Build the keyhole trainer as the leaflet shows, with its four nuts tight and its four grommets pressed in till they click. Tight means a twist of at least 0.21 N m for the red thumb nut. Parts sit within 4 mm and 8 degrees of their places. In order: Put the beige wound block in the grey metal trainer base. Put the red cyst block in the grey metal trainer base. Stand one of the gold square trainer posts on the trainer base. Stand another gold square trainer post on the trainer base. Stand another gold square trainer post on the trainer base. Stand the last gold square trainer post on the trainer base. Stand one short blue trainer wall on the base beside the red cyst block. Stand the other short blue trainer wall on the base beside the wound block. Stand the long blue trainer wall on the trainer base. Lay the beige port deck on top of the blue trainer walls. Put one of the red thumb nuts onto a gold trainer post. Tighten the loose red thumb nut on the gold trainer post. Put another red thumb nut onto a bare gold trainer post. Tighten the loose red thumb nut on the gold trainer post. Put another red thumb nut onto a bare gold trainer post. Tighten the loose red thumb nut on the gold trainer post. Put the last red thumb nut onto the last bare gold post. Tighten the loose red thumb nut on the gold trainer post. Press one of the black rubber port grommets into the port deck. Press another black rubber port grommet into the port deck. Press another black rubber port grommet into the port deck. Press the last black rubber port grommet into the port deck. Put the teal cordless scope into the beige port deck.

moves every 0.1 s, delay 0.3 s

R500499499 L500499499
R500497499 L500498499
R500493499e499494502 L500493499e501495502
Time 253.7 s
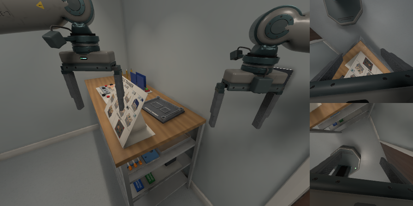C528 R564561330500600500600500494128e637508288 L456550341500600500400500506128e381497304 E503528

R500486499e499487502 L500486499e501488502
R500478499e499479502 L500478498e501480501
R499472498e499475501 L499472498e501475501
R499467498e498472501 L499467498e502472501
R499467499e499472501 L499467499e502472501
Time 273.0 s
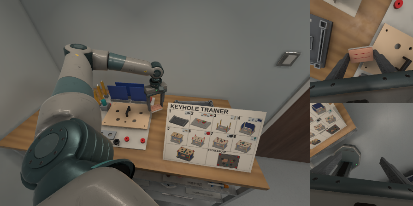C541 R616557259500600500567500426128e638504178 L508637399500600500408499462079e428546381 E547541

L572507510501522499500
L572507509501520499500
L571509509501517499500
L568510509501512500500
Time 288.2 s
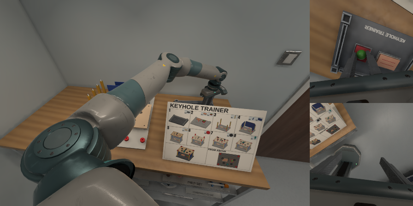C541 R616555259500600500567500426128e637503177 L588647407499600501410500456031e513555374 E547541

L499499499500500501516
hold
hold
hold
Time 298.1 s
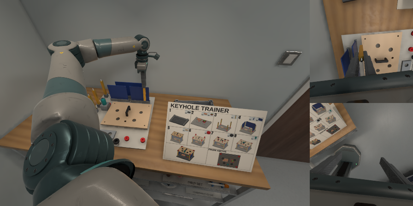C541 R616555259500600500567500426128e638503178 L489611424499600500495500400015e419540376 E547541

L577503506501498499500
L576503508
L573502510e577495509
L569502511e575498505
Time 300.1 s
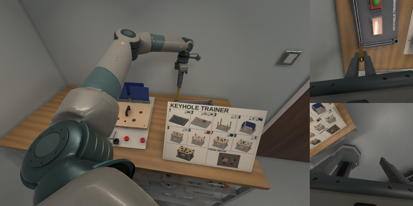C541 R616555259500600500567500426128e637503177 L543617431500600499497499400015e472536385 E547541

L500515498
L500510499
L500505499
hold
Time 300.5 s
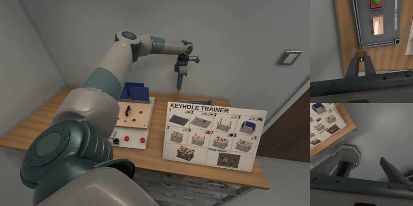C541 R616555259500600500567500426128e637503177 L543621431500600499497499400015e472538385 E547541

hold
hold
hold
L499500499500500500517
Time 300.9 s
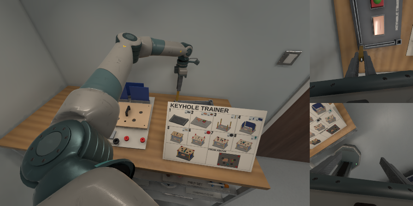C541 R616555259500600500567500426128e637503178 L543623431500600500497500400015e472539386 E547541

hold
hold
L499499498
hold
hold
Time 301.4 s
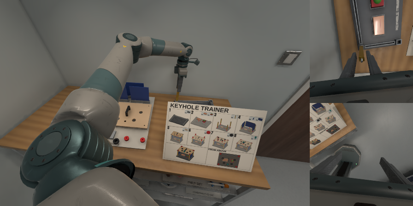C541 R616555259500600500567500426128e637503177 L543623431500600499497499400032e472539385 E547541

hold
hold
L500489499
L499479499
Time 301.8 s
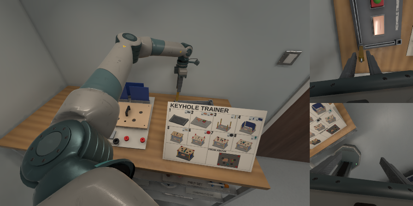C541 R616555259500600500567500426128e637503177 L543623431500600500497500400032e472539385 E547541

L498468499
L493464498
L479468497
L462473496e466487499
L445481496e450490498
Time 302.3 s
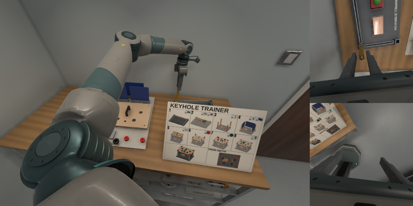C541 R616555259500600500567500426128e637503177 L543617431500600500497500400032e471535385 E547541

L434486495500501500500
L428490494
L426493493500502500503
L426495493
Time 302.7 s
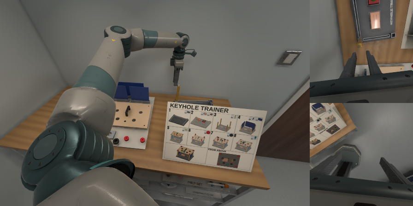C541 R616555259500600500567500426128e637503177 L531609430500600500497500400032e455532384 E547541

L425496493499502501500
L425497493
L425498493499502501500
L425499493
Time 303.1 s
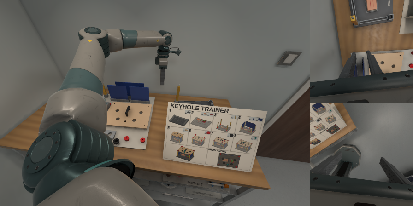C541 R616555259500600500567500426128e637503177 L507607429501600500496500400035e433535381 E547541

L425499493
L425499493500501501500
L425499493500502501500
L425500493
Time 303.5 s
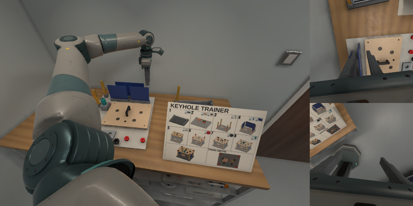C541 R616555259500600500567500426128e637503177 L483607427500600500494500400035e413542374 E547541

L426500493500502500500
L426500493e464531470
L425500493500502501500e468533471
L425501493
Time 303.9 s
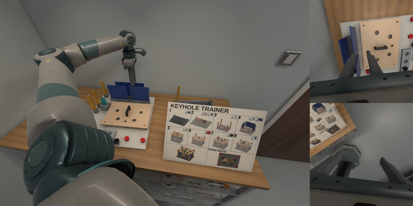C541 R616555259500600500567500426128e638503178 L460607426500600500492500400035e398552365 E547541

L425501493
L426502493500501501500
L426501493500501501500e477511473
L427501493e477498474
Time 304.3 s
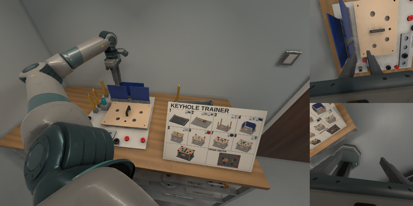C541 R616555259500600500567500426128e638503178 L436607424500600500490500401035e388562355 E547541

L431500494500501501500e479491476
L441499494e483488481
L454499496e487486485
L471499497e492489491
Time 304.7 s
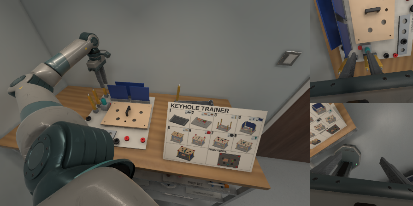C541 R616555259500600500567500426128e638503178 L413608423501600500489500401035e380565346 E547541

Le497495497
hold
hold
hold
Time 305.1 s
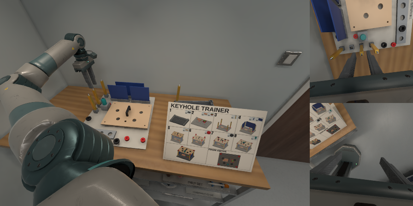C541 R616555259500600500567500426128e638503178 L399608422500600500488500401035e377562342 E547541

L499504499
L499511499
L499522499
L500531499
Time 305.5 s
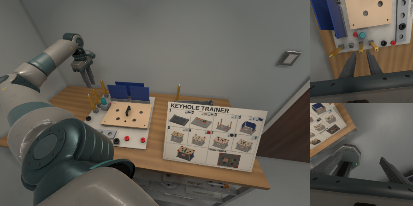C541 R616555259500600500567500426128e638503178 L398608422500600500488500401035e377562342 E547541

L500532499
L500528499
L500521498
L500516498
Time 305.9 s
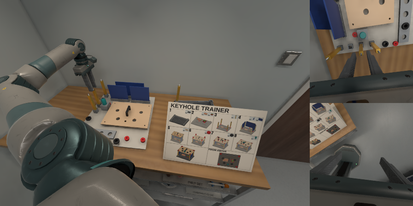C541 R616555259500600500567500426128e638503178 L398617422500600500488500401035e376562341 E547541

L500510498
L500506499
hold
hold
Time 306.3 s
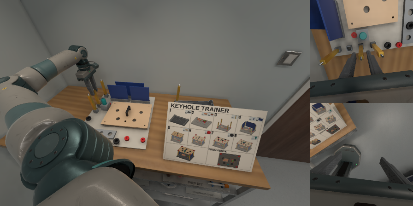C541 R616555259500600500567500426128e638503178 L398623422500600500488500401035e375562340 E547541

hold
L500499498500501500465
hold
hold
hold
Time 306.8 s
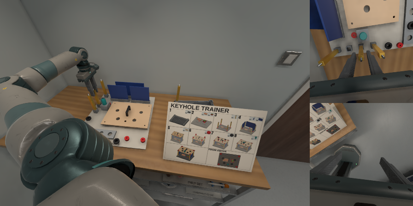C541 R616555259500600500567500426128e638503178 L398624422500600500488500401035e375562340 E547541

L500498499
hold
hold
L500490499e502501503
L500481499e502502502
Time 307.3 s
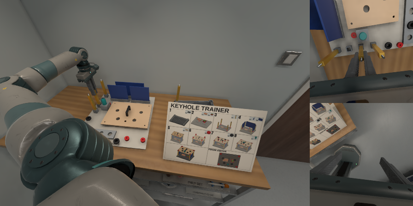C541 R616555259500600500567500426128e638503178 L398624422500600500488500401015e375562340 E547541

L500473498
L500468498
L501460498
L504453498e504487507
